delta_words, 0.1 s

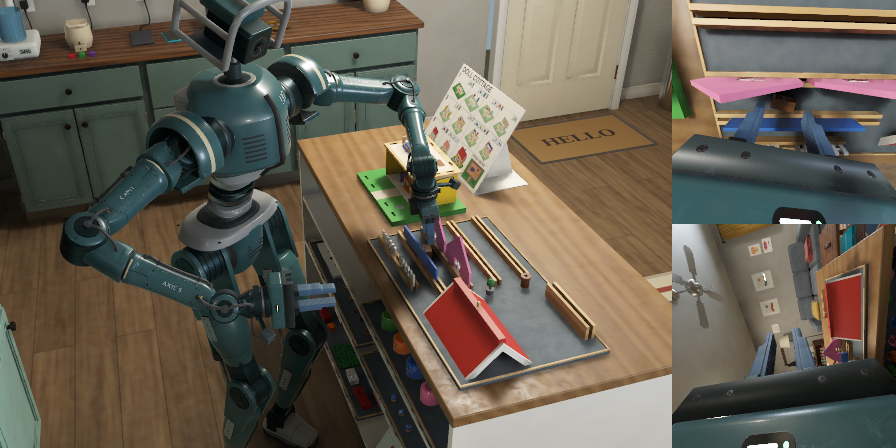R -36 938 1204, 99 1 15, -1 100 0, 24. L 223 1131 1710, 11 99 1, 9 0 -100, 52. Base. Camera 1213, -1 54 84, 100 2 0

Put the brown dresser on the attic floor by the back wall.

R right 0 L right 2 down 21 away 1 tipaway 0 close 1 B500500500
